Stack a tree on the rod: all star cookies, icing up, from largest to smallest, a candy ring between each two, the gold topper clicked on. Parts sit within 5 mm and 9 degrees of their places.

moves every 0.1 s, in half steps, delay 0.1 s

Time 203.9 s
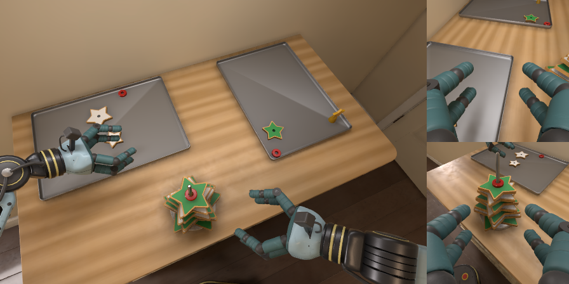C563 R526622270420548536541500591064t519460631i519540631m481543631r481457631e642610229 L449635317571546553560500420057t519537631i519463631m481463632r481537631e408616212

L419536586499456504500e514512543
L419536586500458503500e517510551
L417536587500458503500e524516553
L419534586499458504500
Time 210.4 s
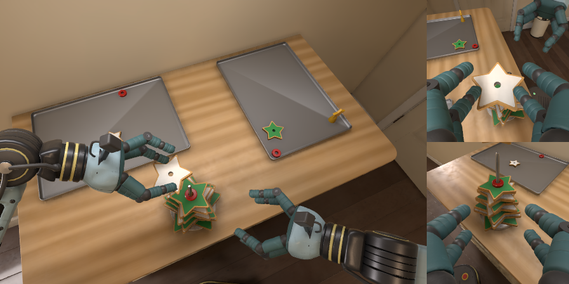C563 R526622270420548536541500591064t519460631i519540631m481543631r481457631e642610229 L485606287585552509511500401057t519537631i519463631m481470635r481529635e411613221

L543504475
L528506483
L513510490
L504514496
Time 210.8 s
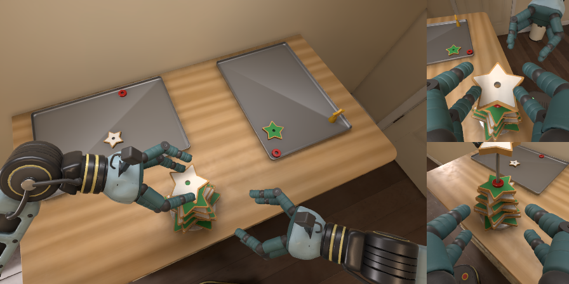C563 R526622270420548536541500591064t519460631i519540631m481543631r481457631e642610229 L492607284586550509511500401057t519537631i519463631m481470635r481529635e411613219

L501516499
L501518499
L501532499
L501548496
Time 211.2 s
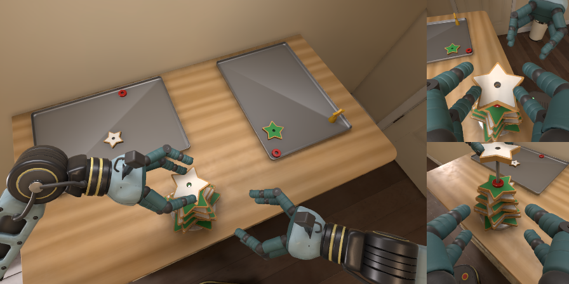C563 R526622270420548536541500591064t519460631i519540631m481543631r481457631e642610229 L492610284586550509511499401057t519537631i519463631m481470635r481529635e410614218

L501562496
L500566497
L501554499
L501538499
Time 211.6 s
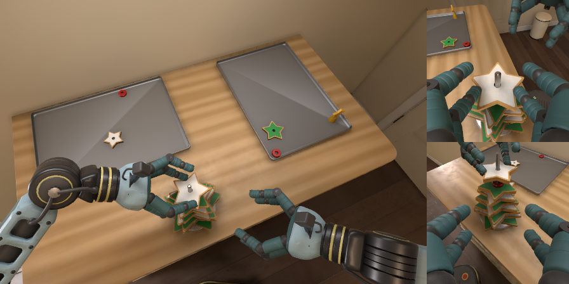C563 R526622270420548536541500591064t519460631i519540631m481543631r481457631e642610229 L492621284586549509511500401057t519537631i519463631m481470635r481529635e409615215

hold
L501508496
hold
hold
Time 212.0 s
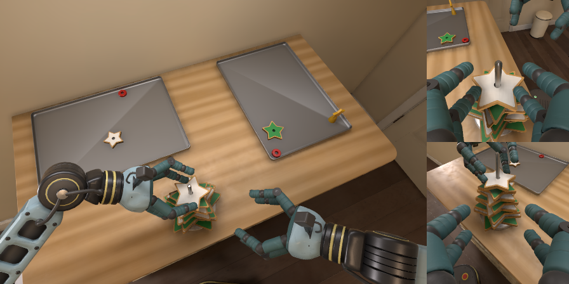C563 R526622270420548536541500591064t519460631i519540631m481543631r481457631e642610229 L492625284586550509511500401057t519537631i519463631m481470635r481529635e409615214

hold
Lm500491500r500509500
Lm500484500r500517500
Lm500483499r500517499
L501498499m500489498r500511498
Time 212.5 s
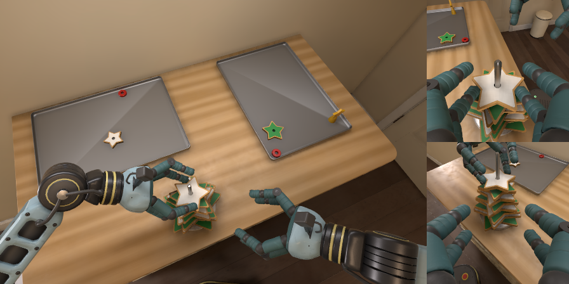C563 R526622270420548536541500591064t519460631i519540631m481543631r481457631e642610229 L492625284586550509511499401057t519537631i519463631m481464635r481535635e409615214

Lm500497498r500503498
Lm500499498r500500498
Lm500501498r500499498
Lm500502498r500498498
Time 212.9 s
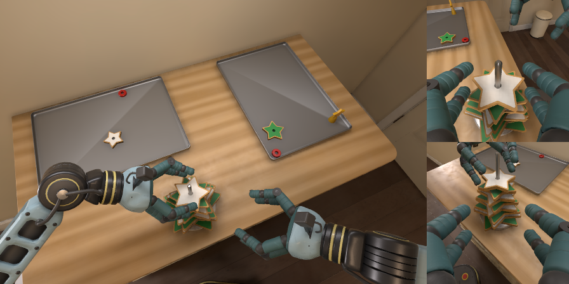C563 R526622270420548536541500591064t519460631i519540631m481543631r481457631e642610229 L492625284586550509511499401057t519537631i519463631m481454633r481544633e409615214

Lm500503499r500497499
Lm500503499r500498499
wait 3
L499476496t500489500i500511500m500510500r500489500
L490456496m500511500r500488500
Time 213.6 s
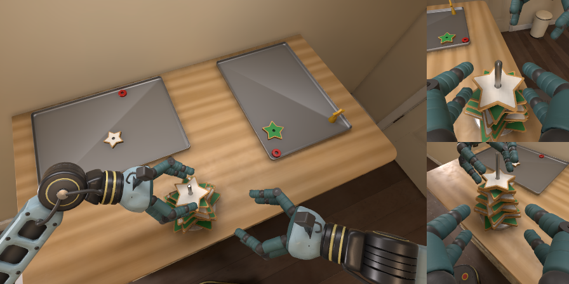C563 R526622270420548536541500591064t519460631i519540631m481543631r481457631e642610229 L492624284586550509511499401057t519536631i519463631m481458631r481541631e409615214

L462452501500496500500t500495500i500505500m500511500r500488500
L432464511500490500500t500497500i500504500m500505500r500495500
L426488533501478499500m500506500r500495500
L439510558501466499500i500503499m500503499r500497499
